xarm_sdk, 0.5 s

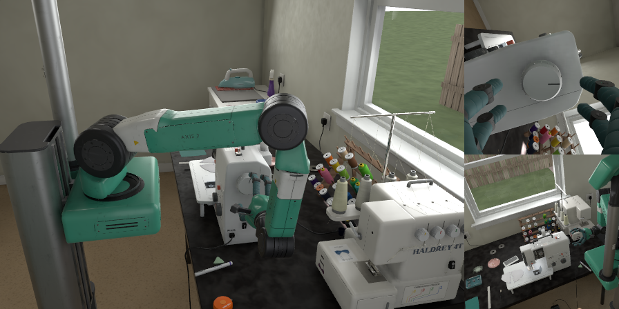R 426 134 235, 0 100 -1, 31 1 95, 90, tips 18 -53 146, 18 53 147, -18 53 147, -18 -53 147. Camera 179 -853 795, 17 90 -40, 98 -19 0
arm.set_servo_cartesian([426.1, 134.4, 235.2, 90.4, -17.9, 179.8])
arm.set_gripper_position(606)
arm.move_thumb(18.1, -53.1, 146.4)
arm.move_index(18.4, 52.8, 146.5)
arm.move_middle(-18.4, 53.0, 146.6)
arm.move_ring(-18.4, -53.5, 146.5)

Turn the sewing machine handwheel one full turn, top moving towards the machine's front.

arm.set_servo_cartesian([425.2, 111.3, 234.8, 90.5, -17.9, 179.9])
arm.set_gripper_position(609)
arm.move_thumb(18.1, -53.0, 146.4)
arm.move_index(18.4, 53.6, 146.2)
arm.move_middle(-18.4, 53.4, 146.2)
arm.move_ring(-18.4, -53.1, 146.6)
